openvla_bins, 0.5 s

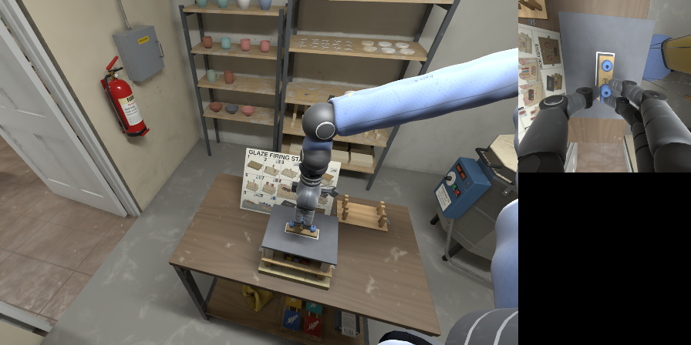R 147 152 772, 0 74 67, -26 65 -72, 7, tips 0 -18 176, 15 15 178, -15 9 178. Base. Camera 906, 0 -73 -68

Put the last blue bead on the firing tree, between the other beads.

128 133 133 128 128 128 0 128 128 128 128 128 128 128 128 128 128 128 128
